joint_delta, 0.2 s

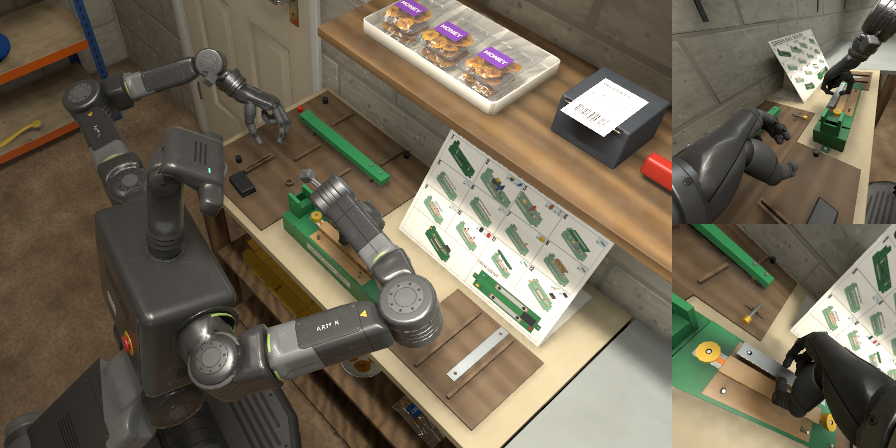R joints 120 24 -97 114 76 -79 83, 467 -7 874, -14 -3 -99, 98 17 -14, 9, tips 18 30 107, 18 62 108, 6 45 62, -10 43 56, -22 42 51. L joints 102 93 -76 112 132 -60 -8, 418 310 948, -12 -51 -85, -85 49 -18, 35, tips 15 -22 124, 23 -72 125, 6 -72 125, -10 -40 66, -22 -39 59. Torso joints 151. Base. Camera -15 -746 2000, 32 55 -77, 86 -51 0

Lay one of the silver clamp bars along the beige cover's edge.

R498502500502500501502491t500506496i501492496m500500500r500500500l501500501 Lt500500500i500500500m500500500r500500500l500500500 B500500500
